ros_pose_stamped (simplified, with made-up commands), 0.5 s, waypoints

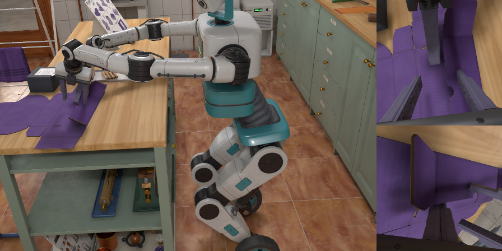R 660 -50 19, 33 62 -72, -13 78 61, 0. L 651 2 52, 20 -37 -91, -96 10 -25, 71. Base. Camera 254 1517 762, -3 -87 -50, -100 6 -4
right_pose: {position: {x: 0.6600, y: -0.0502, z: 0.0193}, orientation: {x: -0.009, y: 0.927, z: 0.330, w: 0.178}}
right_gripper: {position: 0.0000}
left_pose: {position: {x: 0.6510, y: 0.0022, z: 0.0518}, orientation: {x: 0.637, y: -0.740, z: 0.212, w: 0.048}}
left_gripper: {position: 0.0708}
base: {forward: 0.0000, left: 0.0000, turn_left: 0.000}

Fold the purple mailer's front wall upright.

right_pose: {position: {x: 0.6596, y: -0.0492, z: 0.0085}, orientation: {x: -0.009, y: 0.930, z: 0.326, w: 0.171}}
right_gripper: {position: 0.0050}
left_pose: {position: {x: 0.6570, y: 0.0036, z: 0.0404}, orientation: {x: 0.636, y: -0.740, z: 0.216, w: 0.038}}
left_gripper: {position: 0.0703}
base: {forward: -0.0001, left: 0.0000, turn_left: 0.000}
